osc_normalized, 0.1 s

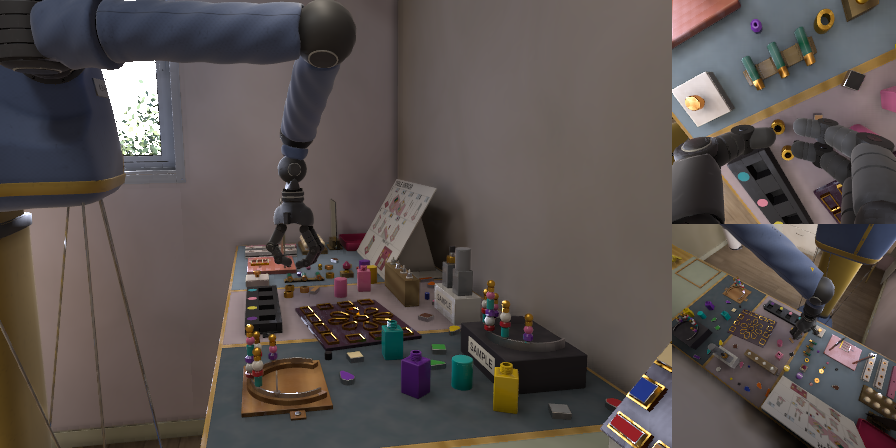R 608 -25 66, 0 -1 -100, 83 -56 1, 19, tips 0 -21 159, 15 20 160, -15 20 160. Camera 384 -1392 393, 24 96 -15, 97 -24 -1

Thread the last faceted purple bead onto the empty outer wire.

[0.030, 0.116, -0.019, -0.001, -0.002, 0.116, 0.76, 0.000, 0.000, 0.000, 0.000, 0.000, 0.000, 0.000, 0.000, 0.000]
